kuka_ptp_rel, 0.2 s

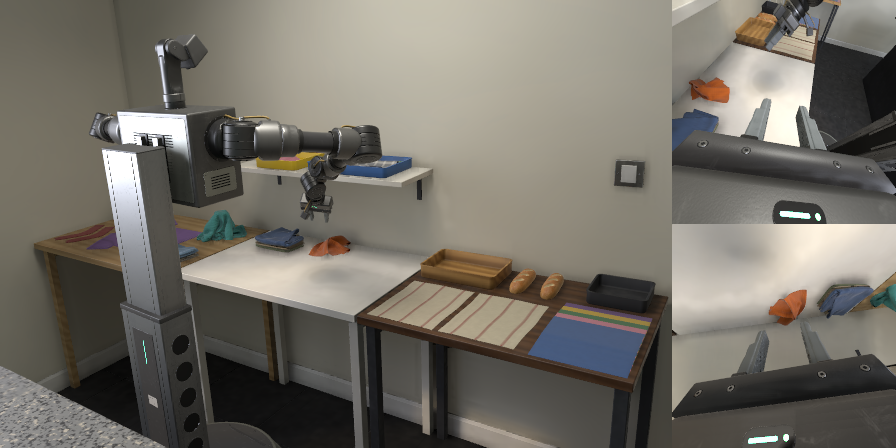R joints 83 33 -114 113 -28 -39 -55, 547 -104 1025, 52 38 -77, -45 88 13, 46. L joints 88 79 -117 128 -14 17 54, 393 242 1141, 20 -86 -47, -98 -19 -7, 36. Torso joints 911. Base. Camera -1066 -1552 1645, 73 62 -29, 63 -77 -6

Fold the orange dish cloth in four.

R: PTP_REL {A1 -0.09, A2 -0.03, A3 -0.01, A4 -0.05, A5 0.10, A6 -0.06, A7 -0.09}
L: PTP_REL {A1 -0.15, A2 0.10, A3 0.06, A4 0.12, A5 0.00, A6 -0.07, A7 -0.11}
SET_torso({t1 -20.1})
